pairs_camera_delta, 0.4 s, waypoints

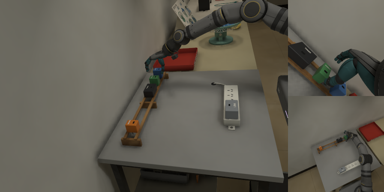R 54 -128 1171, -6 81 58, -96 -21 19, 62, tips 12 2 104, 18 76 106, 4 76 105. Base. Camera 1399, -18 -84 -51

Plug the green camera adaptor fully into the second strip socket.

position x=+0 y=+41 z=+27 rotation rx=+0.0 ry=-0.3 rz=+0.5 grip=-9 thumb thumb_x=+0 thumb_y=+6 thumb_z=+0 index index_x=+0 index_y=-3 index_z=+0 middle middle_x=+0 middle_y=-5 middle_z=+0
